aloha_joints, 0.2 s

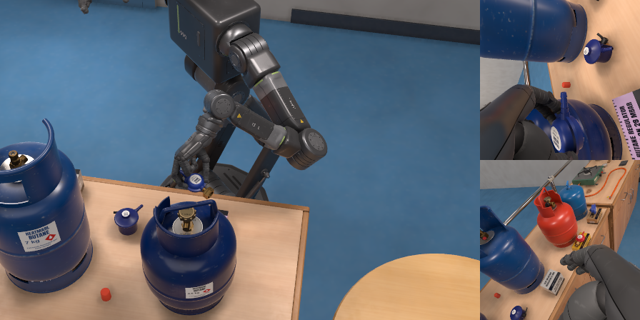R joints 115 31 -50 122 86 -104 141, 329 -24 504, 27 75 -60, 87 -46 -18, 96, tips 15 -12 123, 21 106 124, 4 106 125, -13 107 122, -28 104 102. L joints 0 64 26 137 50 -95 -8, 351 440 213, 16 57 -81, -93 36 6, 42, tips 15 -17 124, 25 -76 125, 6 -74 125, -10 -42 56, -22 -42 51. Torso joints 385. Camera 948 1391 1621, -40 -51 -76, -80 59 3
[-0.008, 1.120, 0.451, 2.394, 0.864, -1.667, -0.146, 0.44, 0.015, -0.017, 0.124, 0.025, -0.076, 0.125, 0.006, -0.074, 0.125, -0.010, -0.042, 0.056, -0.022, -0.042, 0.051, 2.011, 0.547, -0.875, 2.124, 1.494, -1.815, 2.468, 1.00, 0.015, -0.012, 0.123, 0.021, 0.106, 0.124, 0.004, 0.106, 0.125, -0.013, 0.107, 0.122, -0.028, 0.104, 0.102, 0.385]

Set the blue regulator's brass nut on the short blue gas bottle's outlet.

[0.004, 1.108, 0.597, 2.344, 1.061, -1.640, -0.356, 0.29, 0.020, -0.064, 0.105, 0.022, -0.051, 0.118, 0.006, -0.051, 0.117, -0.011, -0.042, 0.056, -0.021, -0.042, 0.051, 2.011, 0.547, -0.875, 2.124, 1.494, -1.815, 2.469, 1.00, 0.015, -0.012, 0.123, 0.021, 0.106, 0.124, 0.004, 0.106, 0.125, -0.013, 0.107, 0.122, -0.028, 0.104, 0.102, 0.385]
